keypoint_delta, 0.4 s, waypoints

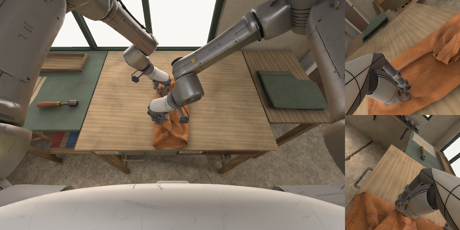R -55 563 304, 0 100 0, -99 0 15, 0, tips 18 49 133, 23 57 136, 6 48 133, -12 51 131. L -57 601 492, -7 100 0, -100 -7 1, 0, tips 17 -42 136, 27 -53 136, 9 -55 137, -12 -51 132. Base. Head 0 59. Camera 1446, 0 86 51, 100 0 0

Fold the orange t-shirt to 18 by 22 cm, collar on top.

R481469505500500499500499500t503526486i497480491m500496498r500500500 L477492500509502500518500501t504465484i493518491m497513493r500500500
